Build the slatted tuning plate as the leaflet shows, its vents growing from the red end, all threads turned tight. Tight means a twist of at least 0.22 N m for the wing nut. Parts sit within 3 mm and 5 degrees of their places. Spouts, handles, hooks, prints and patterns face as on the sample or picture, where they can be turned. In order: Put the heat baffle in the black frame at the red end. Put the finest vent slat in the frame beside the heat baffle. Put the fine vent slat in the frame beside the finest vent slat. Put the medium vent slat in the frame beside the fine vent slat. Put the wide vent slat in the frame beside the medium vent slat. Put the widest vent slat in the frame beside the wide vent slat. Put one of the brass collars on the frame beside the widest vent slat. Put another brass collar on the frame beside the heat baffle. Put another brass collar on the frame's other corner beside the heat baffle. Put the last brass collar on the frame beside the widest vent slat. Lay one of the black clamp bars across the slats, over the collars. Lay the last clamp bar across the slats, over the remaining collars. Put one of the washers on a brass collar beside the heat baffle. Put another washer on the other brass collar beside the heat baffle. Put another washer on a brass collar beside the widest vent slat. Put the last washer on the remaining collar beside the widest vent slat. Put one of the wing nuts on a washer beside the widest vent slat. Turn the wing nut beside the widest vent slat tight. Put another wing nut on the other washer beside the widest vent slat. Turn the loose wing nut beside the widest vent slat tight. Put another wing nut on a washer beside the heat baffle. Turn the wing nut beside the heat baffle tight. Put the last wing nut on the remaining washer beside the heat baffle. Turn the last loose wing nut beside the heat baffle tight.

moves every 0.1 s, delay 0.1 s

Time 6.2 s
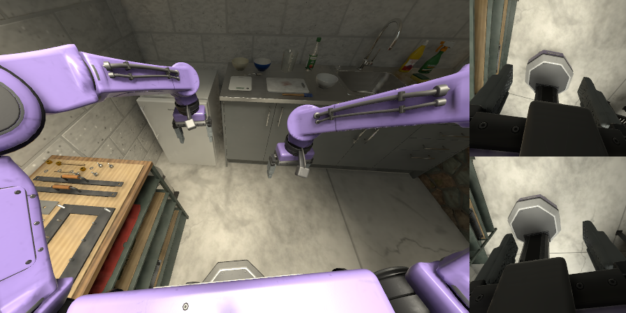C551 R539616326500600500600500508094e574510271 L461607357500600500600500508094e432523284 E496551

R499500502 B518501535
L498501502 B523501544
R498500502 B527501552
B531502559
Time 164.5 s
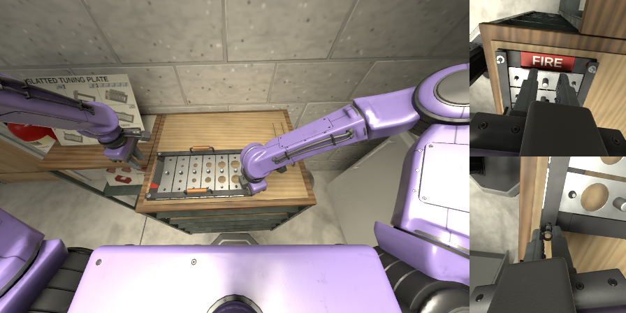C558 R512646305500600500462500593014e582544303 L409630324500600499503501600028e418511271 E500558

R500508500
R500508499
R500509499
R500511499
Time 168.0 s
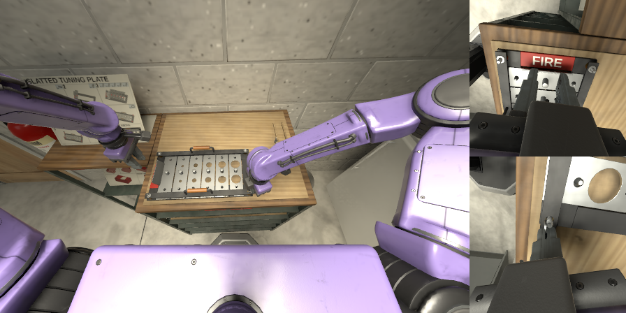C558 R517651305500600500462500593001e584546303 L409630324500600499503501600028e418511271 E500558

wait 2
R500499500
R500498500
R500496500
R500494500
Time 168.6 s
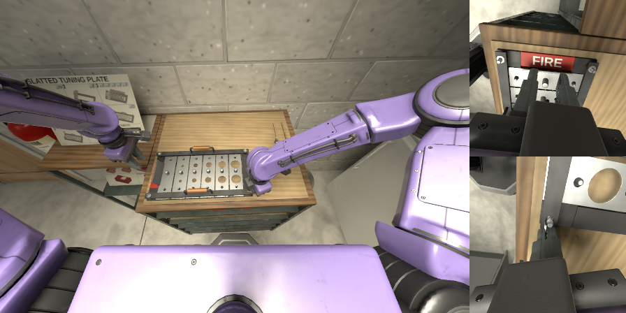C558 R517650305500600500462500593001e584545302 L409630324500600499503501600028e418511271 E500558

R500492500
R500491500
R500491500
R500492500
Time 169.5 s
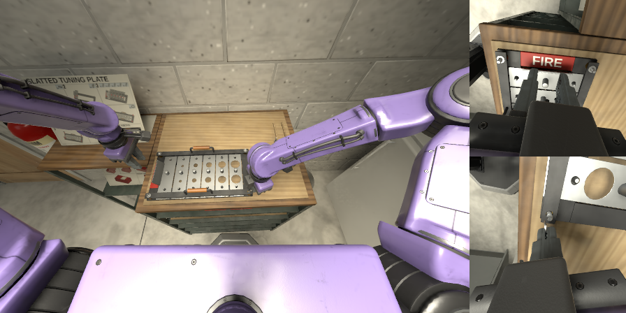C558 R517646305500600500462500593001e586543301 L409630324500600499503501600028e418511271 E500558

R507493509496500498500e508503498
R513493518493500497500e511507498
R518497526490500496500e510511501
R524500535486500495500e506515504
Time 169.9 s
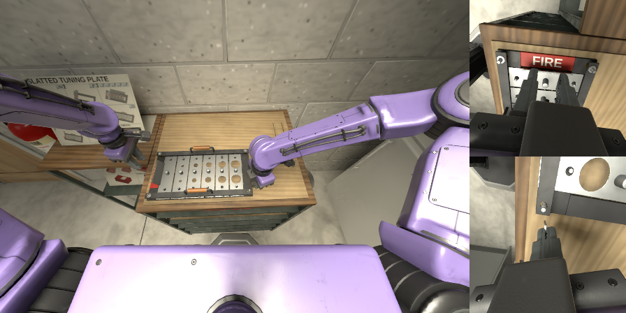C558 R521644311503600493462508592001e589545300 L409630324500600500503500600028e418511271 E500558

R528502541484500494500e499517508
R528509542483500493500e493521512
R525517538485500494500
R518525526489500495500
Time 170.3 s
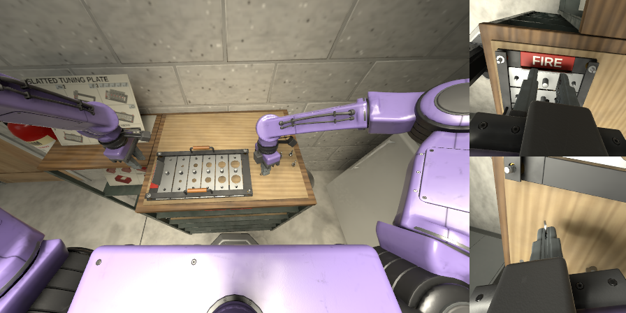C558 R530647325511596473464529589001e587552304 L409630324500600500503500600028e418511271 E500558

R511528516
R505525506
R502519502500500500510
R500510500500500500509
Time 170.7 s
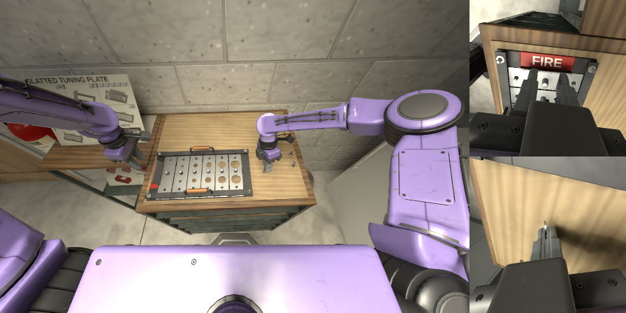C558 R533655329513594468464534587002e584558307 L409630324500600499503501600028e418511271 E500558

R500503500500500500518
hold
R499499503501500500509
R499495502
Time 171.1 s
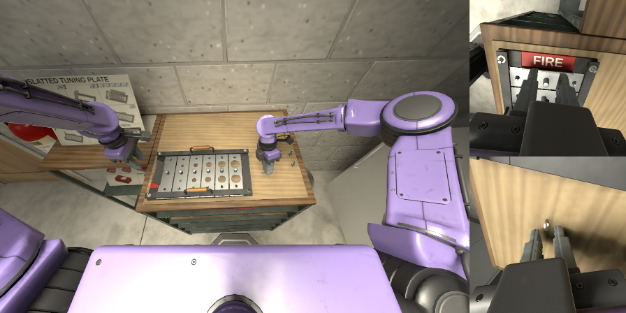C558 R533656329513594468465535587027e584558308 L409630325500600500503500600028e418511272 E500558

R499491503501500500500
R498486501504500502500
R497484499507500503500e513490492
R495485498511500505500
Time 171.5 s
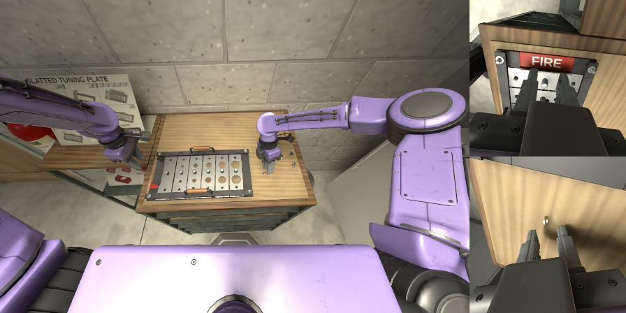C558 R533652329512595470464532588028e585556306 L409630324500600499503501600028e418511271 E500558

R493489499513500505500
R492491501515500506500
R492493501514500506500
R494493501512500505500
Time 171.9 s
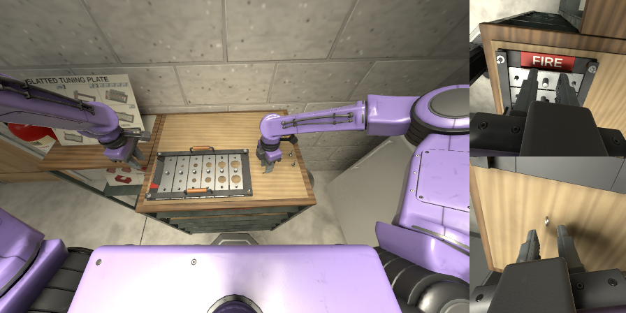C558 R530648329505599488463513592028e591551301 L409630324500600499503501600028e418511271 E500558

R495494500510500504500
R497496500508500503500
R498498500506500502500
R499499500
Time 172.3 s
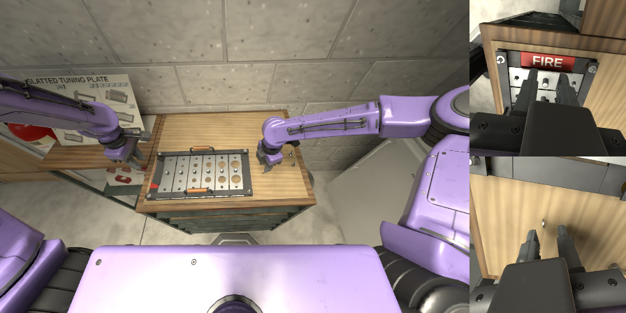C558 R529646330501600499462501593028e594549299 L409630324500600499503501600028e418511271 E500558

hold
hold
hold
R500505500
R500510500500500501500
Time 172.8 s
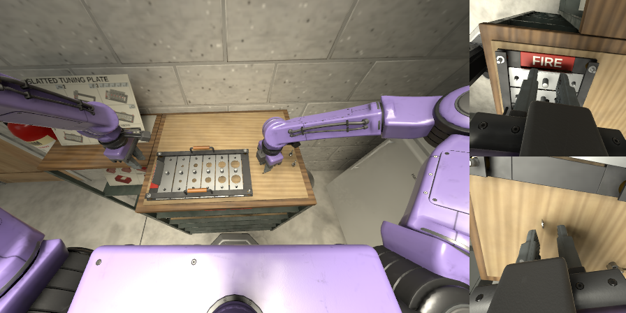C558 R529647330501600500462500593028e594549299 L409630324500600499503501600028e418511271 E500558

R500516499e500512504
R500519499
R500518500
R500514500
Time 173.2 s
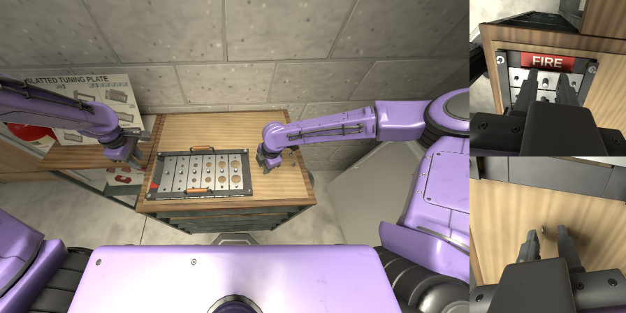C558 R528652329500600500462500593028e593552301 L409630324500600499503501600028e418511271 E500558

R499508502
R498504503
R498501505
R498500505
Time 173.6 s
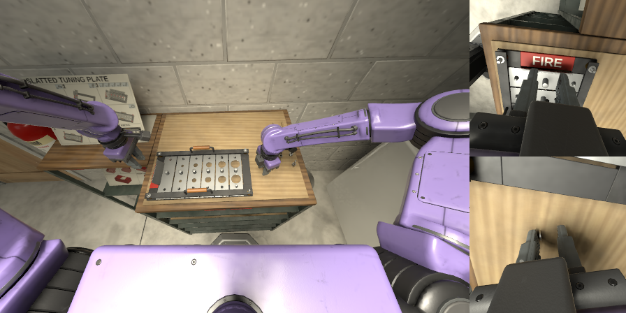C558 R528655330500600500462500593028e592554302 L409630324500600499503501600028e418511271 E500558

R498500505
R498499504
R499494502
R500488500
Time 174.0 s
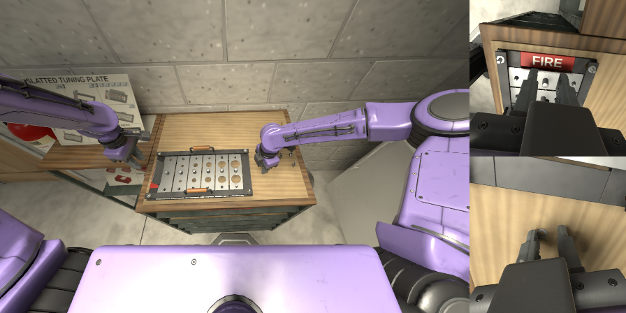C558 R527654332500600500462500593028e592554302 L409630324500600499503501600028e418511271 E500558

R502482497
R503481494
R503483493
R502488493
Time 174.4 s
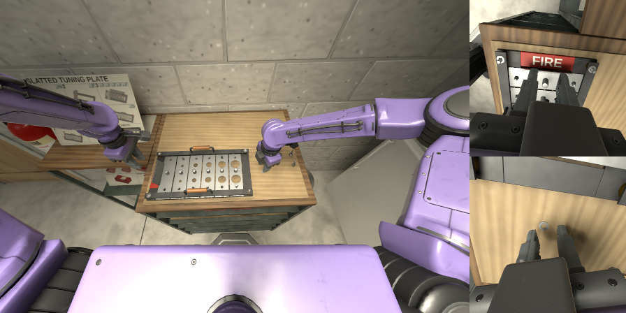C558 R528649331500600500462500593028e593551300 L409630324500600499503501600028e418511271 E500558

R501493497
R501497498499500500500e503502499
R500499500
hold
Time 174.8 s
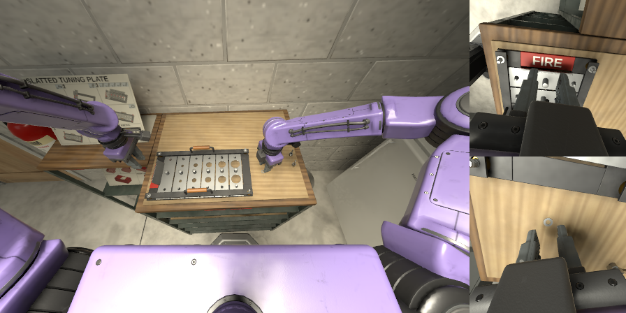C558 R529646329500600500462500593028e594549299 L409630324500600499503501600028e418511271 E500558

hold
R500505500
R500511500
R500518500
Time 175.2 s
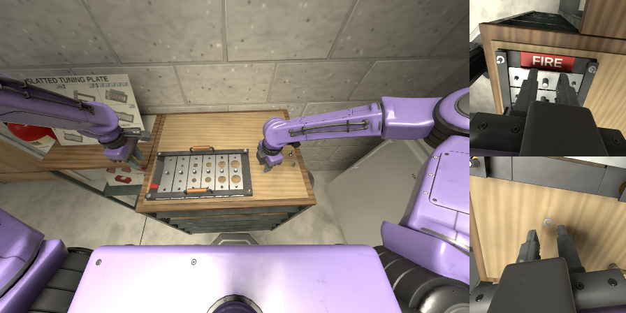C558 R528648329500600499462500593028e594550300 L409630324500600499503501600028e418511271 E500558

R500521500
R500521500501499499500
R500519500
R500514500
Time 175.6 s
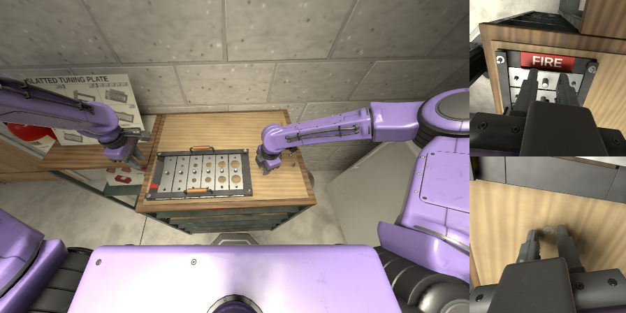C558 R528655329500600500461500592028e592553302 L409630324500600499503501600028e418511271 E500558

R500510500
hold
hold
hold
R500501500500500500484
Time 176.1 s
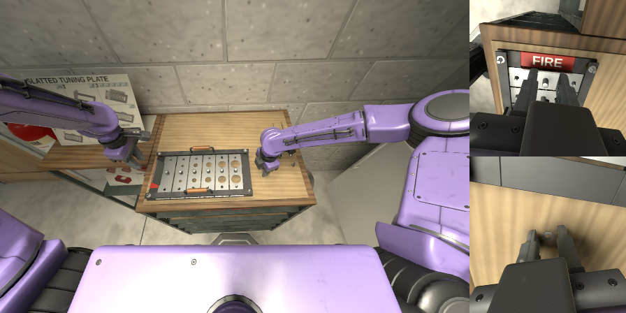C558 R528657330500600500461500592028e591554303 L409630324500600500503500600028e418511271 E500558

hold
hold
hold
R500497499500500500496e503502499
R498489496
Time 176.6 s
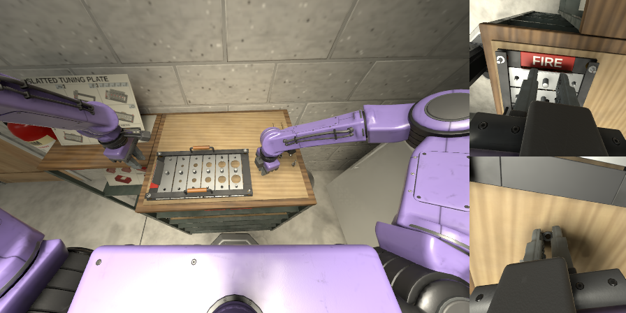C558 R528657330500600500461500592015e592554303 L409630324500600499503501600028e418511271 E500558

R493481489
R485474478
R477471467
R470470458e486476497
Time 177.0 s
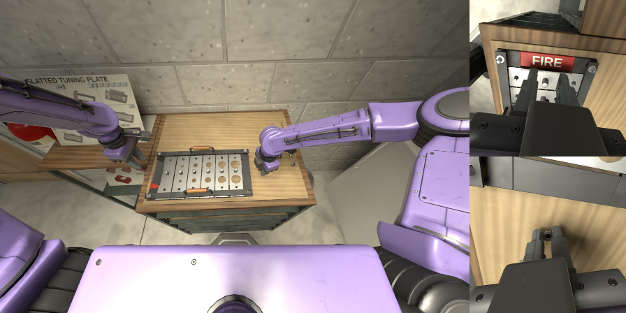C558 R525651325500600500462500592014e591549301 L409630324500600499503501600028e418511271 E500558

R469473455
R471477457
R477485466
R484496477
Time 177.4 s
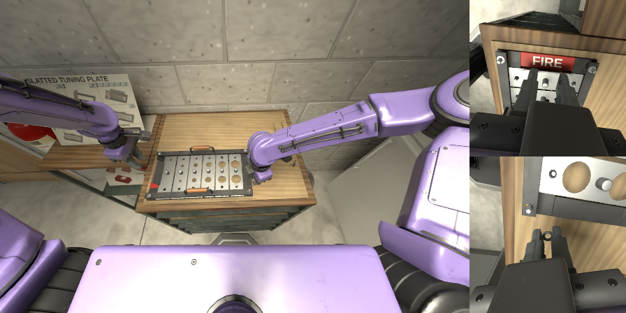C558 R515641310501600501461500592014e584541300 L409630324500600499503501600028e418511271 E500558

R491503487
R496504495
hold
hold
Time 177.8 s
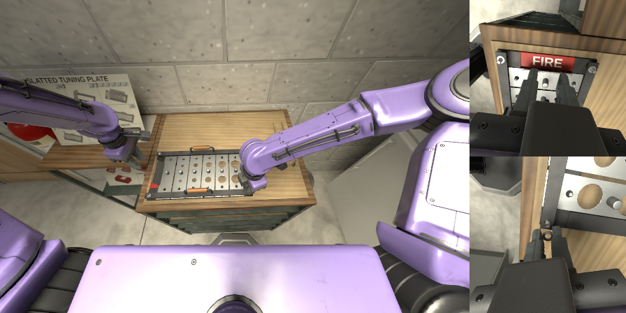C558 R512641305501600500461500592014e581540301 L409630324500600499503501600028e418511271 E500558

hold
R500505499
R500511499500500501500
R501515500e500511506
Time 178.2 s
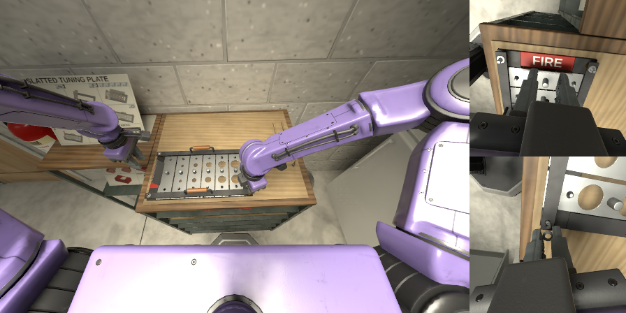C558 R512643305500600500462500592014e581541302 L409630324500600499503501600028e418511271 E500558

R501514501
R500511501
R500508500
R500507499
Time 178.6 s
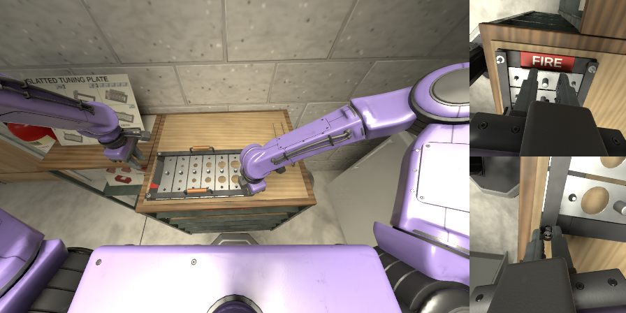C558 R512648305499600500461500592014e580544303 L409630324500600499503501600028e418511271 E500558

R500508499
R500509500
R500509500
R500506500
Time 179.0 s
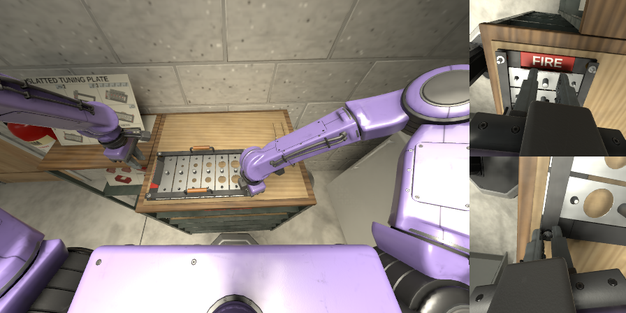C558 R512651305500600500461500592014e579545304 L409630324500600499503501600028e418511271 E500558

hold
hold
hold
R500500500500500500510
R500500500500500500509
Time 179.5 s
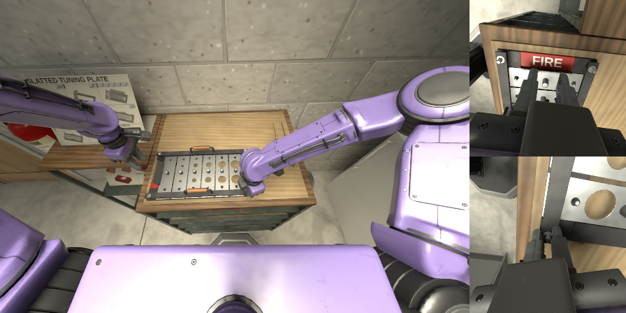C558 R512651305500600500461500592015e579546305 L409630324500600499503501600028e418511271 E500558

hold
hold
R501496500
R503491502500499500500
R510487507500497500505
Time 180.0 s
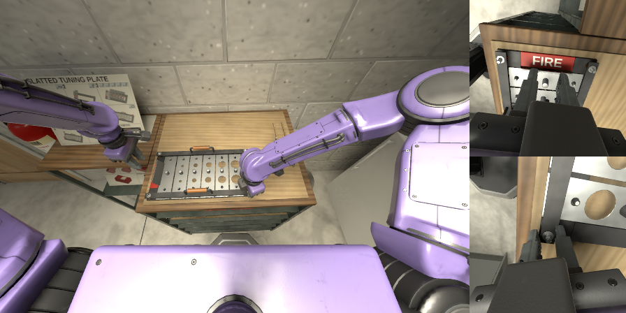C558 R512651305500600500461500592023e580545304 L409630324500600499503501600028e418511271 E500558

R521487513500493500500e528500489
R533490520499488500500e539505485
R543494527500484500500e545512482
R549497531500482499500e546513479
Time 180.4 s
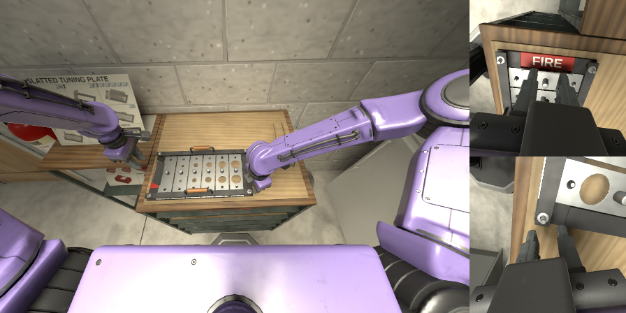C558 R518647309499600500455500589028e588545301 L409630324500600499503501600028e419511271 E500558

R552499533500482499500
R552499533500482499500
R552499533500481499500
R551499532500481499500
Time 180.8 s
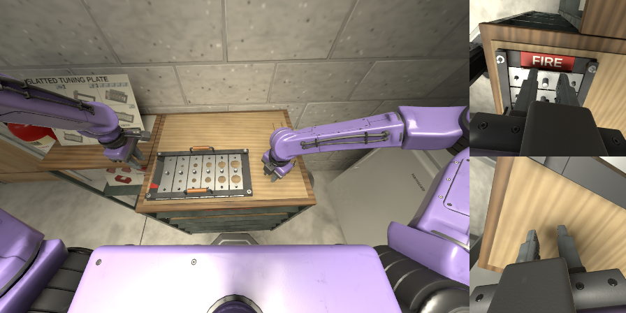C558 R535646320500600499436500577028e603550293 L409630324500600499503501600028e418511271 E500558

R551499532500481499500e526515479
R547499530500483500500e521515482
R541499527501485500500e517514485
R532500520501488500500
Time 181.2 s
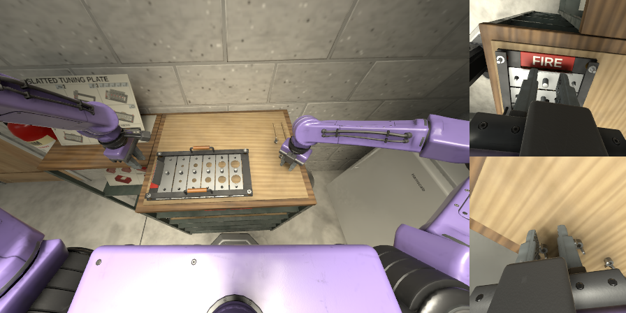C558 R553646332500600499421500561028e613555285 L409630324500600499503501600028e418511271 E500558

R523500514501491499500
R514500508500495499500
hold
hold
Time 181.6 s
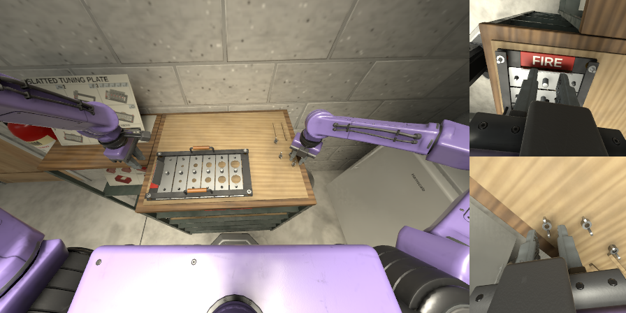C558 R563646338500600500414500550028e616558282 L409630324500600499503501600028e418511271 E500558

hold
R500505501500499500500
R500510501
R501517501501498500500
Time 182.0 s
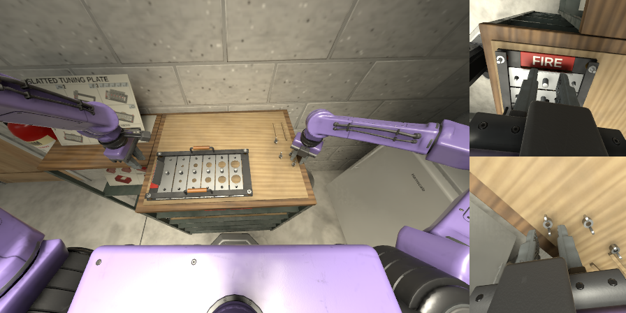C558 R563646338500600500413501550028e616558282 L409630324500600499503501600028e418511271 E500558

R501520500
R501521500
R500518500500499500500
R499514500
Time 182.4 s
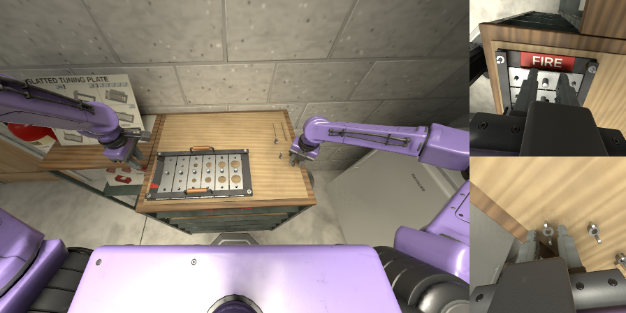C558 R563654338500600500412500548028e615561285 L409630324500600499503501600028e418511271 E500558

R500509500
R500505500
hold
hold
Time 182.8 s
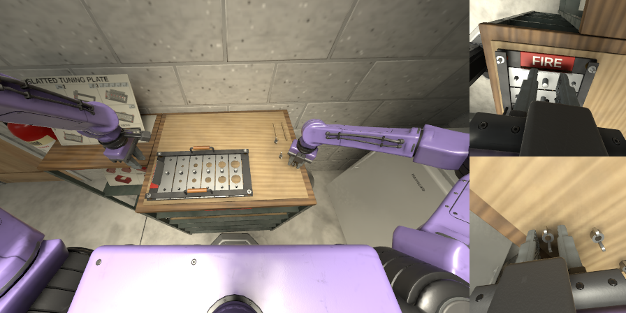C558 R563657338500600500412500548028e615561285 L409630324500600499503501600028e418511271 E500558

R500500500500500500480
hold
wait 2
R500499499
R498493498500501500500
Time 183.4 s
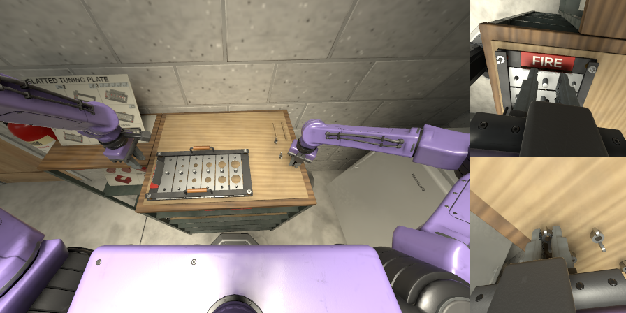C558 R563657338500600500412500548015e615561286 L409630324500600499503501600028e418511271 E500558

R493486496500503500500e503498496
R483481490500507500500e500493498
R471480482500511500500
R459482474500514500500
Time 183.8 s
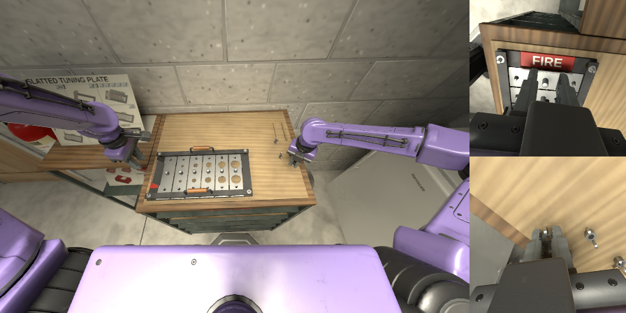C558 R558651335500600500416500554015e615559285 L409630324500600499503501600028e418511271 E500558

R451484470500517500500
R447486467500519500500
R446487466500520501500e472479519
R446487466499520501500e468479520
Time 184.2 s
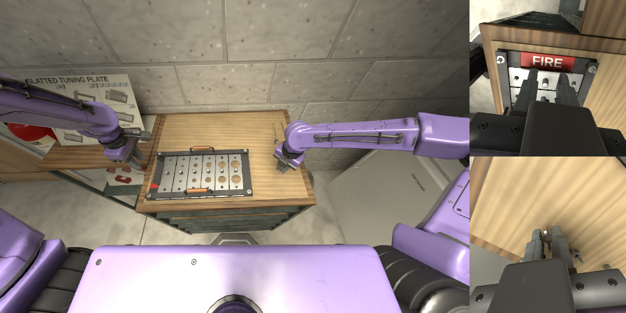C558 R541646324501600501430500571015e607551291 L409630324500600499503501600028e418511271 E500558

R446486466499520501500e463479520
R447486467499520500500e458477519
R448487467500520500500e455477517
R452489471500518501500e457480513
